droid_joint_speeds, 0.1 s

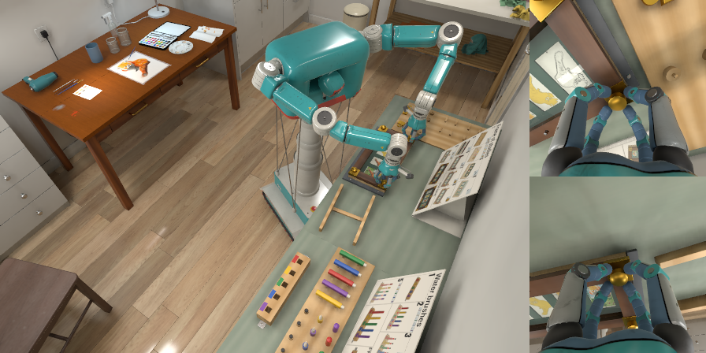R joints 79 -3 -52 31 60 -88 164, 552 11 56, 0 -1 -100, -50 -86 1, 27, tips 0 -20 123, 21 0 123, 0 20 123, -19 0 123. L joints 91 67 -111 114 -91 55 -166, 402 295 54, 0 0 -100, -67 74 0, 28, tips 0 21 124, 21 0 123, 0 -21 123, -20 0 123. Torso joints 464. Base. Camera 1181 -839 1246, -58 27 -77, 47 88 -4

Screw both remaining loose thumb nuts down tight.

[0.05, 0.00, -0.03, -0.08, 0.13, 0.00, -1.89, 0.77, 0.000, -0.010, 0.000, 0.000, 0.000, 0.000, 0.000, 0.000, 0.000, 0.000, 0.000, 0.000, -0.06, 0.02, 0.07, 0.00, -0.02, 0.04, 1.74, 0.77, 0.000, 0.000, 0.000, 0.000, 0.000, 0.000, 0.000, 0.000, 0.000, 0.000, 0.000, 0.000, 0.000, 0.000, 0.000, 0.00]
